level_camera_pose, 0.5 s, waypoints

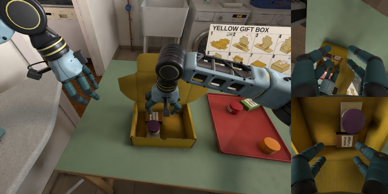R 61 397 313, 0 99 16, -100 -1 4, 64, tips 18 -40 131, 19 41 131, -19 40 131, -19 -40 131. L -170 292 287, 26 97 0, -30 8 95, 35, tips 19 26 131, 19 -25 131, -19 -25 131, -19 25 131. Base. Head 2 47. Camera 492, 0 73 68, 100 0 0
R515599328500599516400499504064t500500500i500500500m500500500r500500500 L458573322526597500470508595035t500500500i500500500m500500500r500500500 B500500500 E500500

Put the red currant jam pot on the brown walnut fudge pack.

R558595321500599516400500504046t500506500i500492500m500491500r500509500 Lr500501500
